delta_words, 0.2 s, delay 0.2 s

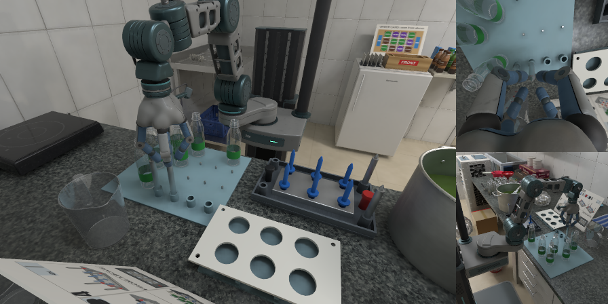R -149 320 475, 0 100 1, 23 0 -97, 30, tips 0 -24 158, 24 0 158, 0 25 158, -24 0 158. Base. Camera 484, 1 55 84, 100 -1 0

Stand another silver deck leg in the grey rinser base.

R right 1 down 14 tipaway 0t500500500i500500500m500500500r500500500 B500500500
